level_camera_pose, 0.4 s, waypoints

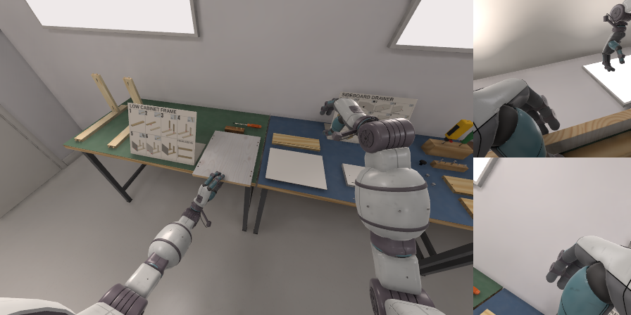R 354 378 562, -3 81 59, 7 -59 81, 60, tips 22 18 153, 34 98 155, 9 98 154. L -86 729 542, 62 -1 78, 1 100 0, 38, tips 22 -29 153, 34 -87 155, 9 -87 154. Base. Head 2 46. Camera 1537, 0 72 70, 100 0 0
R588595390497581559507441581060t500500500i500500500m500500500 L478682386562499578501600500038t500500500i500500500m500500500 B500500500 E500500

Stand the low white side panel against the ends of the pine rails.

L479682387562500579500600500036t500499500i500501500m500501500
